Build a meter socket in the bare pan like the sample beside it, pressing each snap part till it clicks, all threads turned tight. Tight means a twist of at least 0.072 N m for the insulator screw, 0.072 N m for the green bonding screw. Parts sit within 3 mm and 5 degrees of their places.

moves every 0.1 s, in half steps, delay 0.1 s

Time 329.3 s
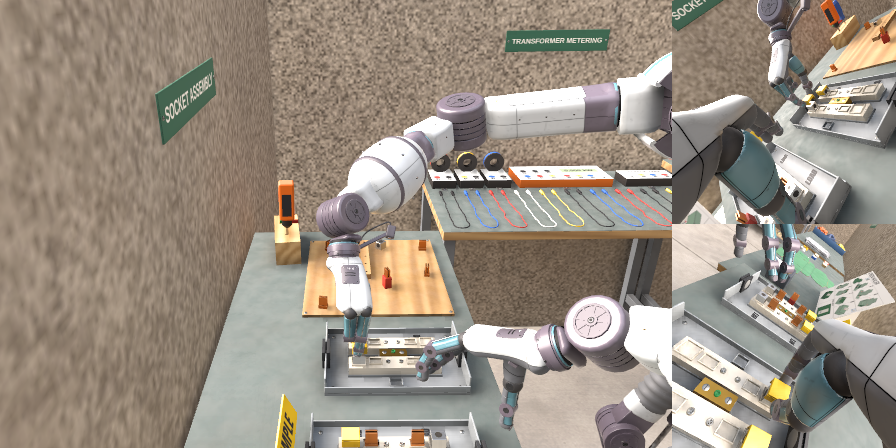C524 R507668478500600500503500400011t522536653i523579655m509555579e574584583 L549657427470595507580529448119t521514652i530370654m506370654e659573330

hold
R500504498498500498500
R497508496
R497512496
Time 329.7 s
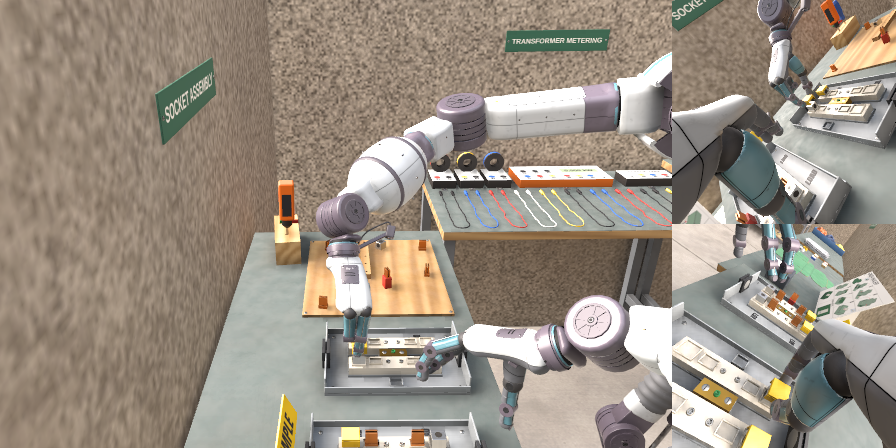C524 R507669477501600499503499400011t522536653i523579655m509555579e574585583 L549657427470595507580529448119t522514652i530370654m506370654e659573330

R498508498
R500508500t501513497i502486496
R500508500
R500510500
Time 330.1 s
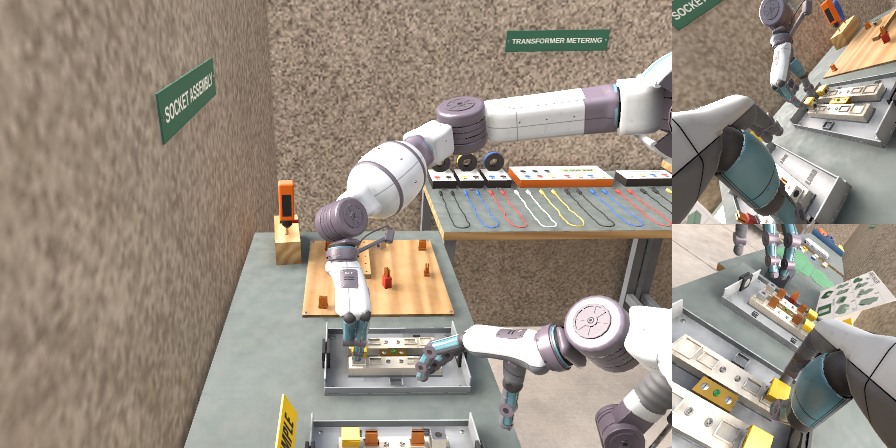C524 R506670477501600499503499400011t522536653i523579655m509555579e574586582 L549657427470595507580529448119t522514652i530370654m506370654e659573330

R500510500
R500510500
R500510500
hold
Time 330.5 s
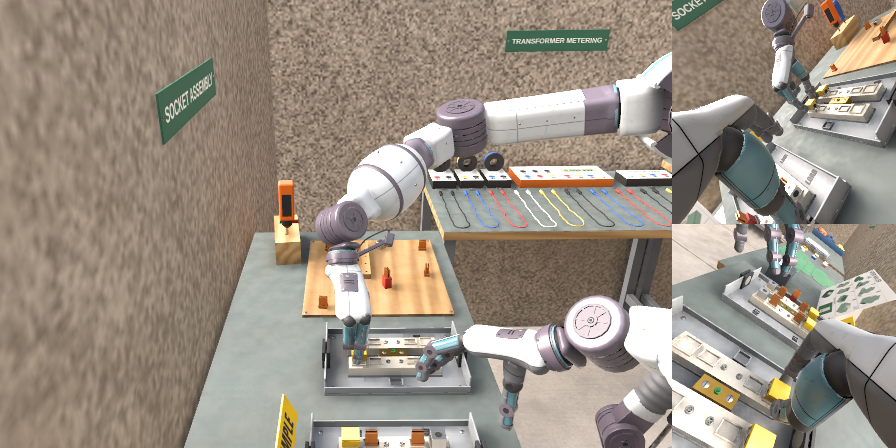C524 R506672477501600499503499400011t522536653i523579655m509555579e574587582 L549657427470595507580529448119t521514652i530370654m506370654e659573330

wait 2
Rt501510497i502489497
Rt500503499i500496499
Rt500499500i500501500
hold
Rt500499500i500501500
Ri500501500
Rt500497500i499503500
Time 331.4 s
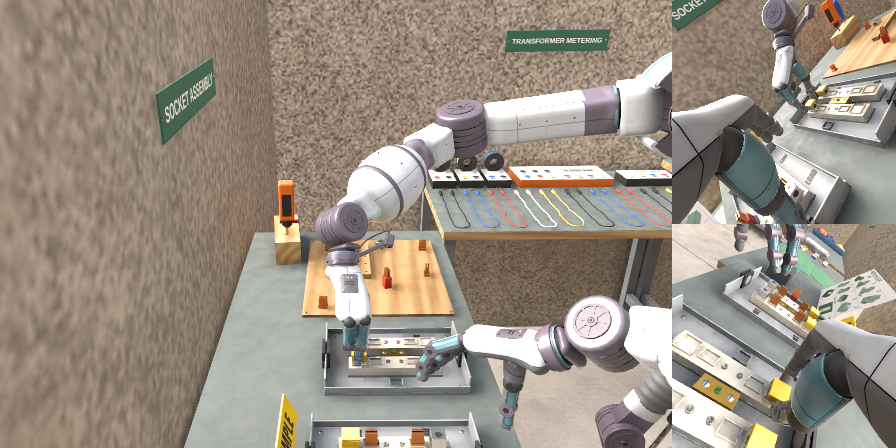C524 R506673477501600499503499400014t521534653i523581655m509555579e574588582 L549657427470595507580529448119t521514652i530370654m506370654e659573330

Rt500496500i499506499m500499504
Ri499504499m500499508
Rt500499500i500502500m500498509
Rm500500509
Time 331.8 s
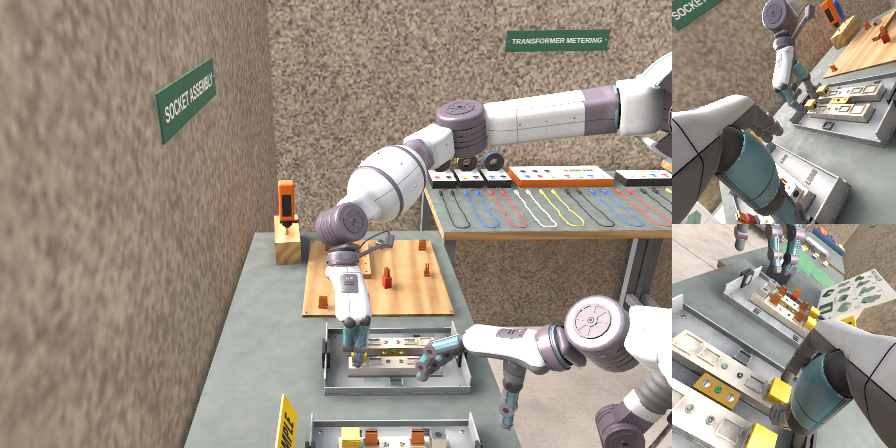C524 R506673477501600499503499400019t521530653i522586655m509554586e574588582 L549657427470595507580529448119t521514652i530370654m506370654e659573330

R500498500m500500503
R500494500m500500503
R500488500m500500503
R500484500e498486500
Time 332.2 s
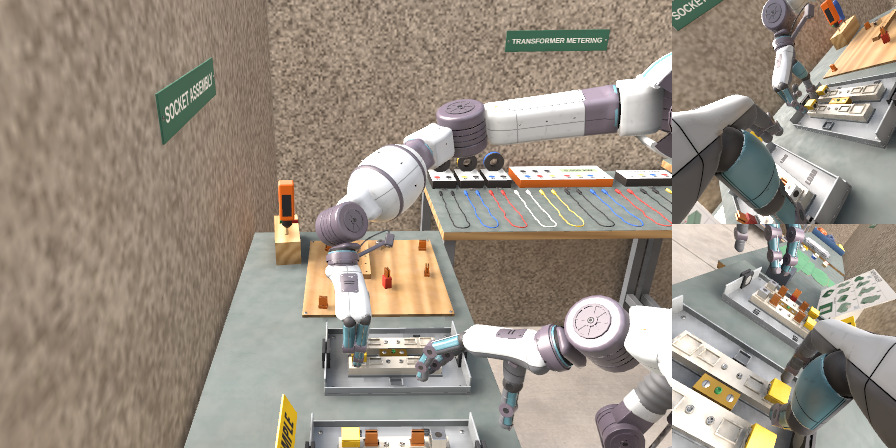C524 R506671477501600499503499400018t521531653i523585655m509553591e574587582 L549657427470595507580529448119t521514652i530370654m506370654e659573330

R500480500e498482502
R499478496m499501501e496484499
R506486475e493488485
R510494455502500500500
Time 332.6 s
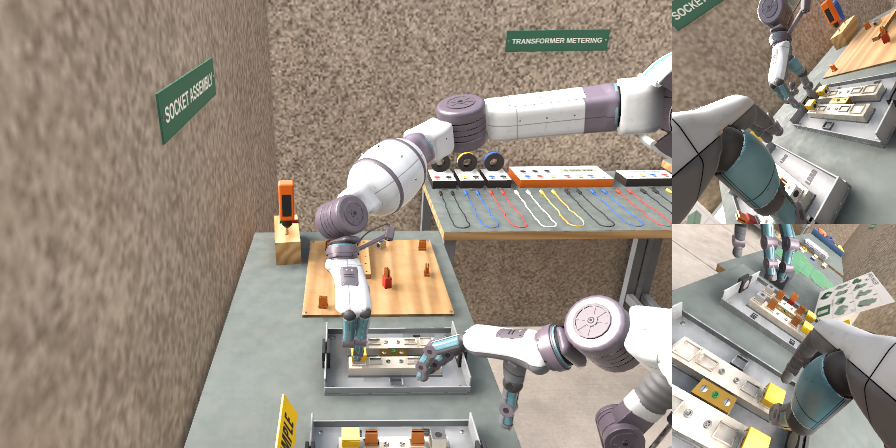C524 R506668477501600499503499400019t521531653i523585655m509554593e574585582 L549657427470595507580529448119t522514652i530370654m506370654e659573330

R509502460
R505508481
R502512498
R500514502
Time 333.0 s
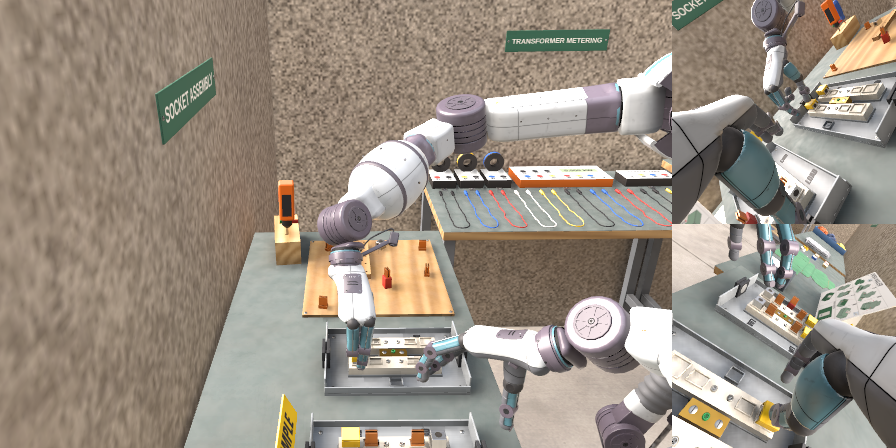C524 R508668470501600501503501400019t521530653i523585655m508554593e573584578 L549657427470595507580529448119t521514652i530370654m506370654e659573330

R500522502
R500532502
R500542500
R500550500
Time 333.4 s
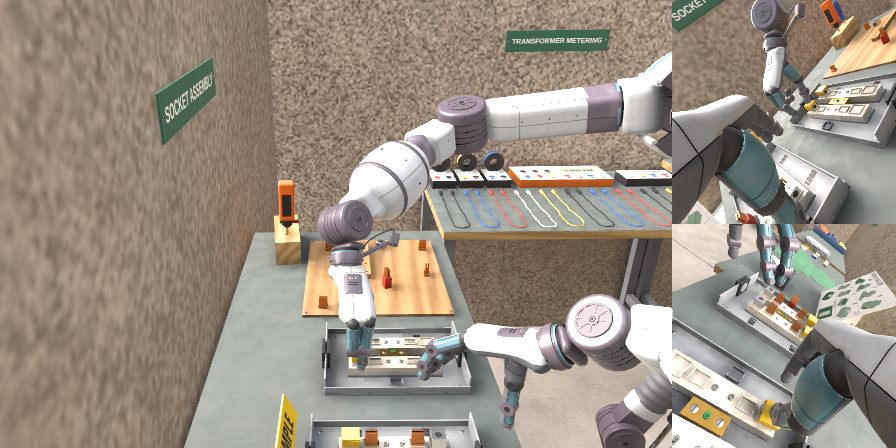C524 R508669471500600501502501400018t521532652i523585655m508554593e573584577 L550656427469595507580529448119t521514652i530370654m506370654e659573330

R500550502
R500548502t501501502
R498536502t501500502
R498520502494498499500e502512514
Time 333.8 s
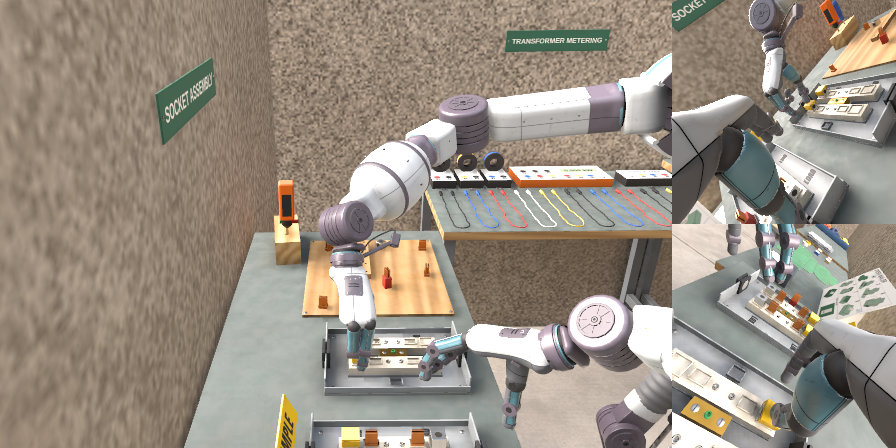C524 R508669471500600504502504400018t521532653i523585655m508554593e573584575 L550657427469595507580529448119t521514652i530370654m506370654e659573330

R498508502
R498496502
R500494502t501499501
hold
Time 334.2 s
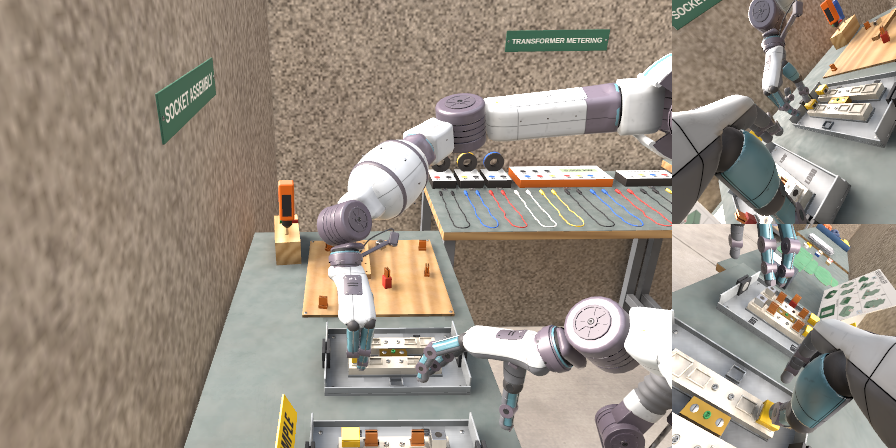C524 R508668470501600503503503400018t521532654i523585655m508554593e572583576 L549657427470595507580529448119t521514652i530370654m506370654e659573330

Rt500500499
hold
hold
hold
hold
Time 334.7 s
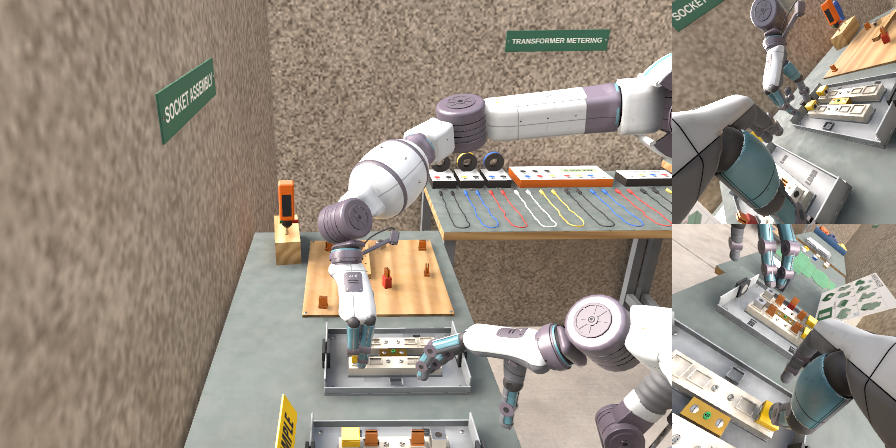C524 R508668471500600501503501400018t522531653i523585655m508554593e573584578 L549656427469595507580529448119t521514652i530370654m506370654e659573330

R500504500
hold
hold
hold
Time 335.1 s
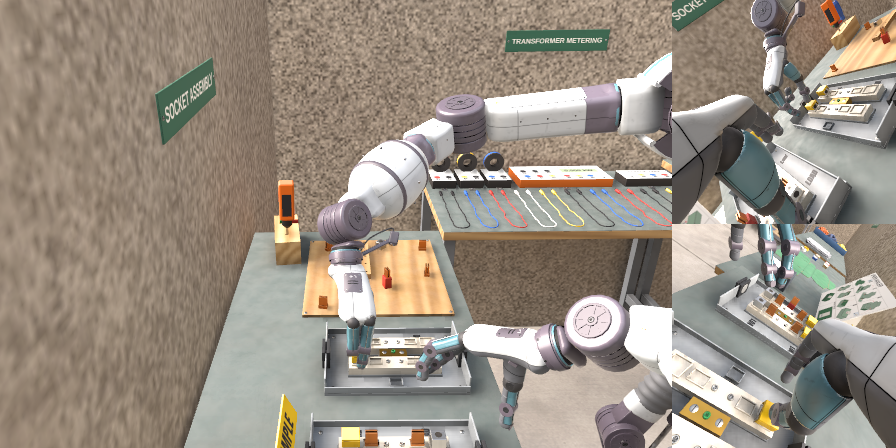C524 R508668471500600501503501400018t522531653i523585655m508554593e573584578 L549657427469595507580529448119t521514652i530370654m506370654e659573330

R500500500t500498500i500501500
R500498500
R500494500t500499500
R500492500
R500484500
R500476500
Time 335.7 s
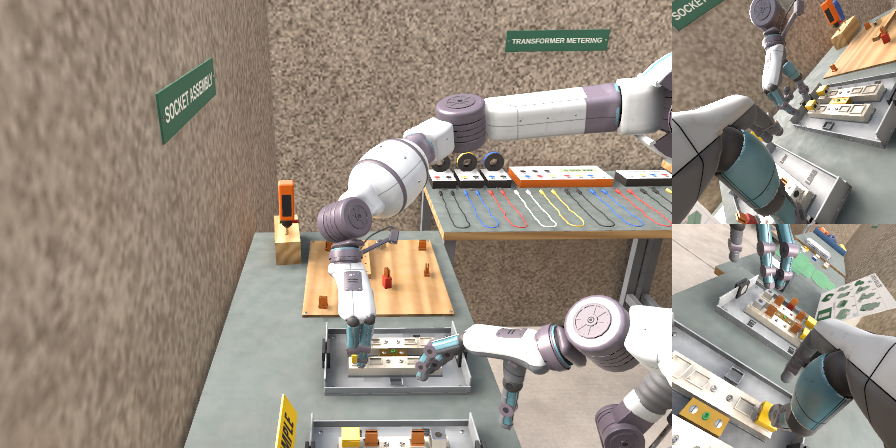C524 R508667471500600501503501400020t521530653i523586655m508554593e573583578 L549657427469595507580529448119t522514652i530370654m506370654e659573330

R500456502e499470508
R504444509e501460518
R516450542e509462551
R529474580e522478586
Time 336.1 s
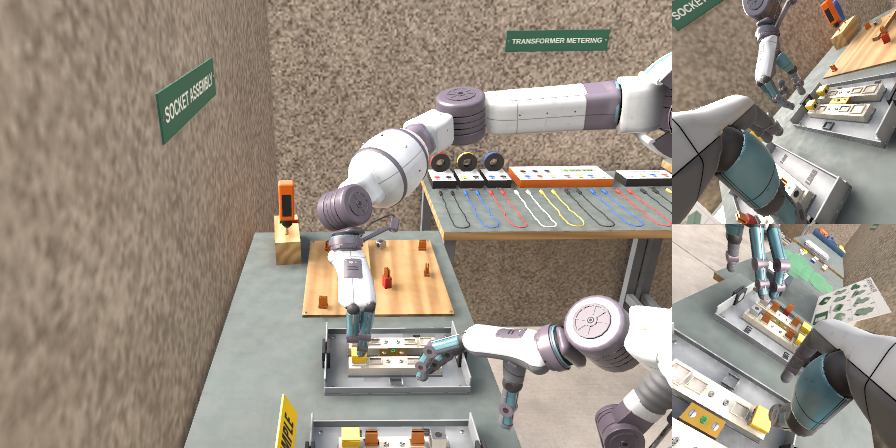C524 R508659471500600501503501400020t521530653i523586655m508554593e573578580 L549657427469595507580529448119t521514652i530370654m506370654e659572330

R535492605e531488604
R536496611e540490607
R538502611e543494604
R540502607e546496599
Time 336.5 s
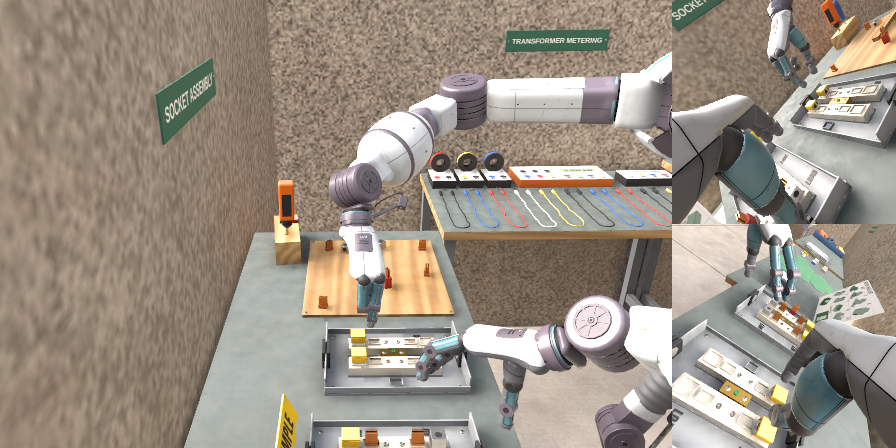C524 R514655489500600501503501400020t521530653i523586655m508554593e578574598 L549657427469595507580529448119t521514652i530370654m506370654e659573330

R540502607500502498500e550496595
R538500607e555496592
R538502609500500500500e559498589
R540504609e560500583
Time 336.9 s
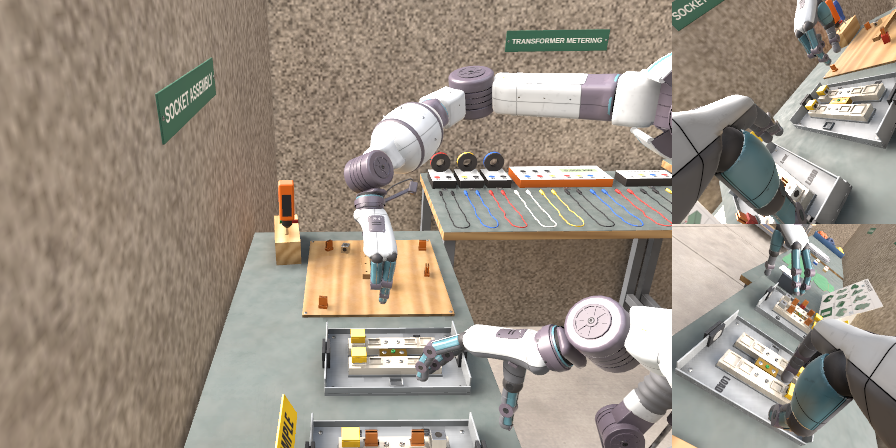C524 R522655510500600500502500400020t521530653i523586655m508554593e588573618 L549657427469595507580529448119t521514652i530370654m506370654e659572330

R538502609e563498580
R538498607e567498577
R538502607e568500573
R538502607500502498500e572500570
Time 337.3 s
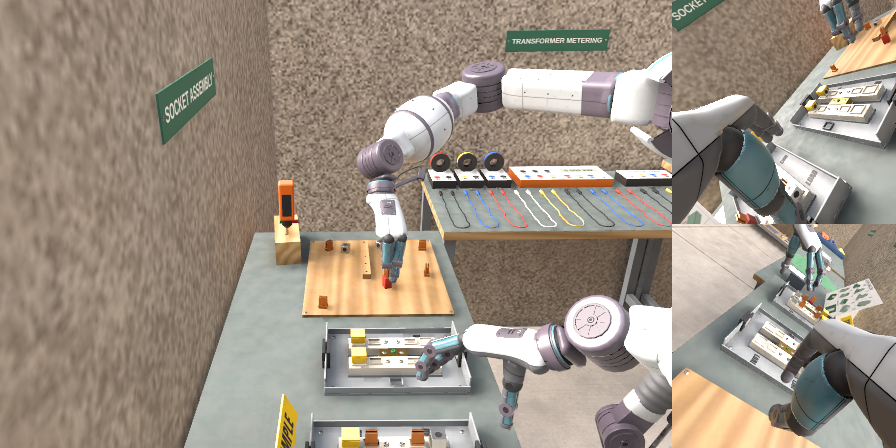C524 R531655534499600500502500400020t521530653i523586655m508554593e605573638 L549657427470595507580529448119t521514652i530370654m506370654e659573330

R538500607e573498564
R540500609e576500561
R538502607e575500558
R538502607e577500553
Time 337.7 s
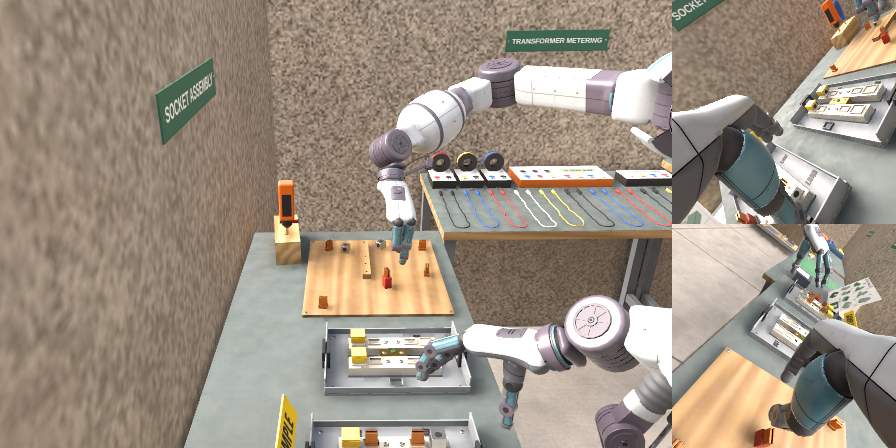C524 R538655553499600499501499400020t521530653i523586655m508554593e616573648 L549657427469595507580529448119t521514652i530370654m506370654e659572330

R538500607500500500500e576498549
R538496607e577496545
R538502607e574500539
R538500607e573498536
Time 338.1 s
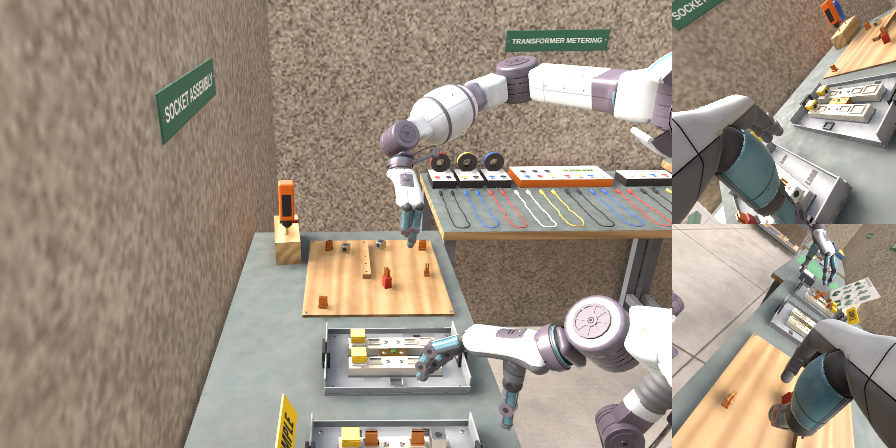C524 R546655574499600499501499400020t521530653i523586655m508554593e632573659 L549657427470595507580529448119t522514652i530370654m506370654e659573330

R538502607e573498534
R540506607e568500528
R537518603e563502523
R532532596500502500500e556504518
